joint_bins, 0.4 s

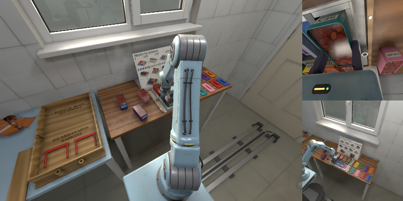R joints 30 35 5 111 -15 41 -32, 488 -207 60, -1 1 -100, 1 100 1, 53. Torso joints 472. Base. Camera 12 147 661, 61 -32 -72, -46 -89 0

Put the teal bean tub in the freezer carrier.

128 129 128 128 128 127 128 154 128 128 128 128
